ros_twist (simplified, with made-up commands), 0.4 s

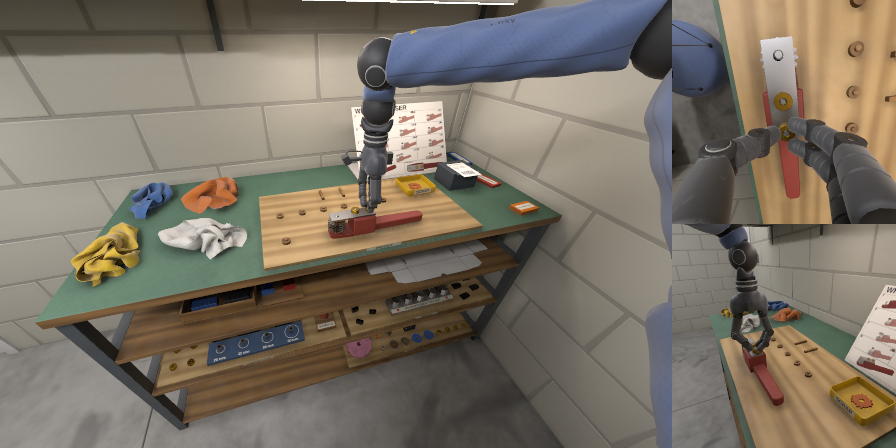R 762 -189 107, 0 0 -100, 100 -1 0, 8, tips 0 -15 176, 15 14 177, -15 16 177. Camera 142 -15 511, 79 -9 -60, -12 -99 0

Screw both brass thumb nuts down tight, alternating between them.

twist: {linear: {x: 0.001, y: -0.002, z: 0.022}, angular: {x: 0.01, y: -0.01, z: 0.92}}
gripper: {position: 0.023}
thumb: {thumb_x: 0.000, thumb_y: -0.024, thumb_z: 0.005}
index: {index_x: 0.000, index_y: 0.020, index_z: 0.002}
middle: {middle_x: 0.000, middle_y: 0.016, middle_z: 0.003}
